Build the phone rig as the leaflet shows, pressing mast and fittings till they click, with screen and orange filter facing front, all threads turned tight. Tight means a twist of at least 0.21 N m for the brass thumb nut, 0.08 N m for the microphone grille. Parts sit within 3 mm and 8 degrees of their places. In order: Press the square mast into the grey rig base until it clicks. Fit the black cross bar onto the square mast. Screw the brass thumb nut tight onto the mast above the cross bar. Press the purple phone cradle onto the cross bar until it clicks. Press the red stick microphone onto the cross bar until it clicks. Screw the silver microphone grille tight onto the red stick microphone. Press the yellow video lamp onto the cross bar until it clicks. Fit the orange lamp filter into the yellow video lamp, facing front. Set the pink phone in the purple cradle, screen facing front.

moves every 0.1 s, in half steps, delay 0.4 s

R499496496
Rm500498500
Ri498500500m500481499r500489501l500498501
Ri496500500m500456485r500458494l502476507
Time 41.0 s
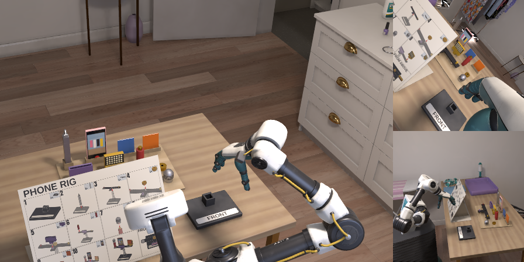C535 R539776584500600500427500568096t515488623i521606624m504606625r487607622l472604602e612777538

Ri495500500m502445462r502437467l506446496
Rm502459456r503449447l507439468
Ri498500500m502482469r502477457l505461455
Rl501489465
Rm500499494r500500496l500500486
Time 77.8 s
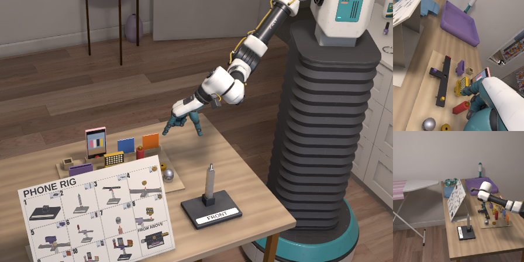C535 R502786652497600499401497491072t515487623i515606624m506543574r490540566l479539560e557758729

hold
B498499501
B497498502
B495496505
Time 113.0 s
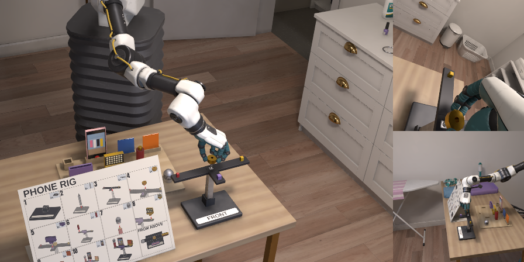C535 R527790624500600500599500511025t515526624i524565625m507566625r489543556l478542551e454738682

R499498503
R498502501
R499504503
R499506503
R498506505
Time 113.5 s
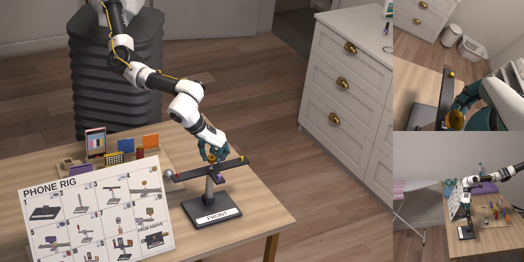C535 R527789624500600500599500511025t515526624i524565625m507566625r489543556l478542551e453739682

R498508505
R497512503
R498514505
R498508505
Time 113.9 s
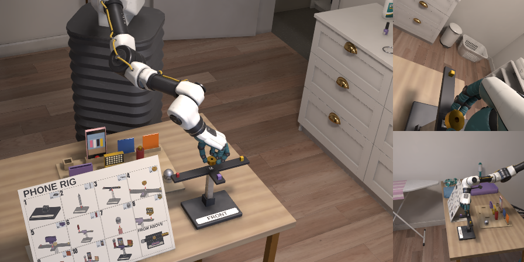C535 R527791624500600500599500511025t515526624i524565625m507566625r489543556l478542551e455739683

hold
hold
R496498501500526500500
R496498501501552502500
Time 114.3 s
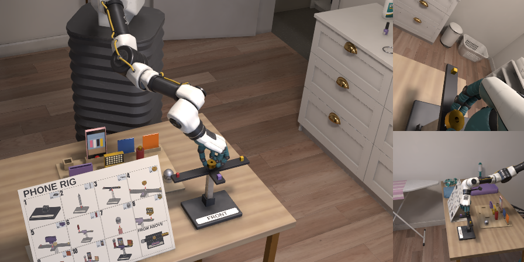C535 R527795624500600500599500511025t515526624i524565625m507566625r489543556l478542551e456739683

R494498502500566500500
R497498503500570500500
R497498503500572500500
R499498503500576500500
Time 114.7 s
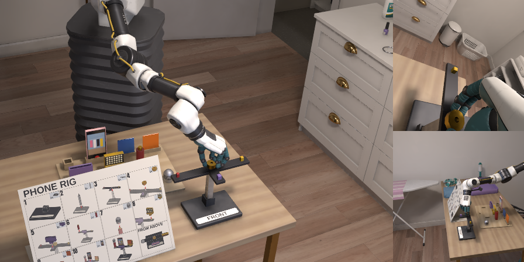C535 R527795624500600500600500504024t515526624i524565625m507565625r489543556l478542551e454741683

R497498503498582501500
R496498501498586501500
R496498501498594501500
R496498501500600500500
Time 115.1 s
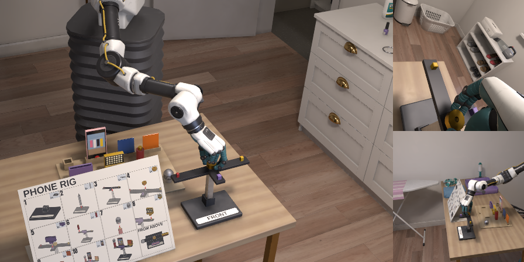C535 R527795624500600501590501457024t515526624i524566625m507566625r489543556l478542551e443747685

R496498501501604502500
R496498501499600503500
R496498501499592503500t499516495i500494498
R494498502499586503500
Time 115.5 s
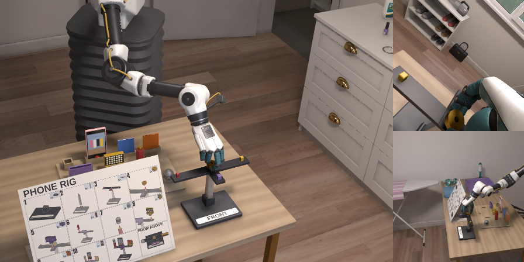C535 R527795624500600500548500412024t515526624i524566625m507566625r489543556l478542551e449755692

R494498502501568502500
R494496502500552500500
R494496502498544501500t502517496i499496499m499492497
R495496504499530503500
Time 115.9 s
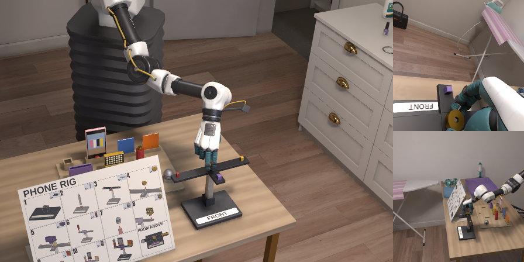C535 R527795624501600500477500403024t515526624i524565625m507565625r489543556l478542551e470754701

R495496504500514500500
Rt504517496
R493496503500500500500
hold
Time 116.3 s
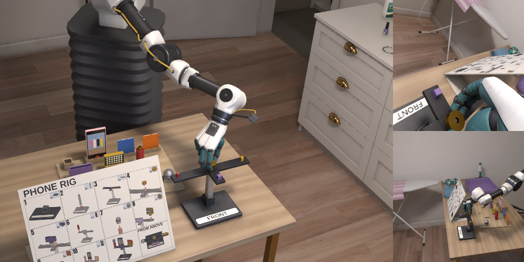C535 R527795623500600500439500421024t513525624i525564624m507565625r489543556l478542551e486741703

hold
R497496503500496500500t501508499i499498500m500497499
R497496503500490500500t499500500i500501500m500501500
R496496501500476500500t500497500i500502500m500502500
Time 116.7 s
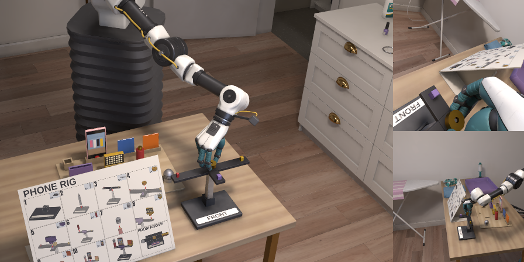C535 R527795624500600500434500425024t515526624i525564625m506565625r489543556l478542551e489737703

R496496501499460498500t500496500i500504500m500504500
R497496503499448498500t499497500i500504500m500504500
R498496505500432500500
R499494503500418500500m500503500r500499501l500499501
